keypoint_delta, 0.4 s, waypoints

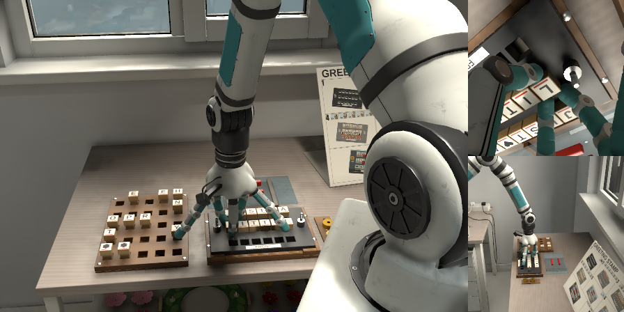R -9 574 753, 0 100 0, -9 0 100, 23, tips 0 -19 147, 107 -35 135, 12 16 147, -12 16 147, -106 -34 135. Base. Camera 1350, 0 48 88, 100 1 0

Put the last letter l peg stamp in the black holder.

R500499499501501494500501503t500499500i501499499m500501500r499500500l500500500 B500500500
